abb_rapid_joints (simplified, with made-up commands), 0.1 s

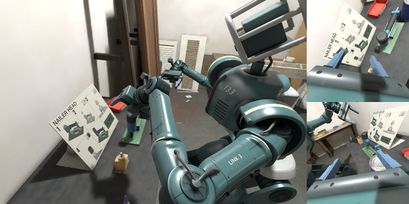R joints -19 48 37 119 -55 81 -52, 338 -291 836, 31 91 -27, 93 -35 -10, 110. L joints 91 44 -76 122 -118 70 -8, 498 74 890, 64 -36 -68, -76 -16 -63, 76. Torso joints 185. Base. Camera 340 617 1271, 6 -85 -52, -99 -11 5
T_ROB_R: MoveAbsJ [-18.7,47.9,36.7,119.3,-55.3,80.6,-52.4], v10, fine, tool0;
T_ROB_R: g_MoveTo 110.0;
T_ROB_L: MoveAbsJ [90.7,44.5,-76.4,121.6,-118.0,70.0,-8.0], v10, fine, tool0;
T_ROB_L: g_MoveTo 76.0;
Set_torso [184.5];
Set_base [0.0,0.0,0.0];

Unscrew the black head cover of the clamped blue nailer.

T_ROB_L: MoveAbsJ [94.9,38.5,-80.4,117.1,-113.3,72.1,-31.0], v300, fine, tool0;
